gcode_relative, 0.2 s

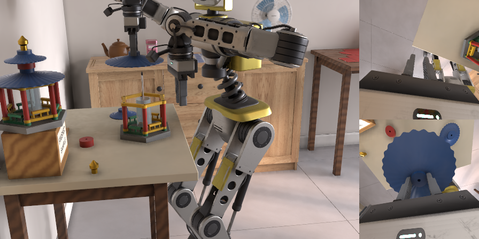R 323 -49 1097, 1 -1 -100, -43 -90 0, 39. L 320 310 1013, 0 0 -100, -17 -98 0, 22. Base. Camera 825 1357 1358, -41 -85 -33, -90 44 -2

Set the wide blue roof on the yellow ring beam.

T1 G91 G1 X-11.7 Y17.2 Z-13.0 A0.0 B0.0 C0.0 S29.0
